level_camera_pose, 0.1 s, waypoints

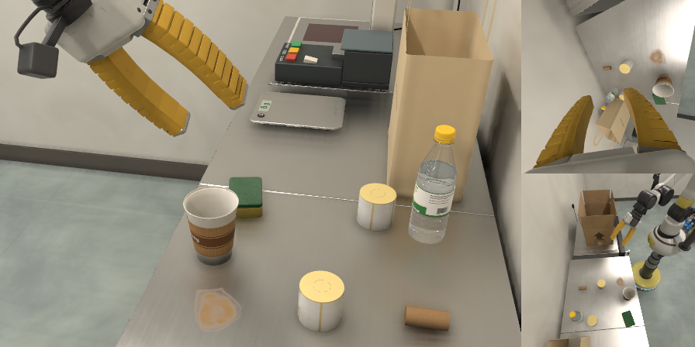R -54 267 528, 60 77 20, -79 54 31, 60. Camera 666, 0 55 84, 100 0 0
R486567382560577520421554531060

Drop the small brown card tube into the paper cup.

R491571384561578516420559515060
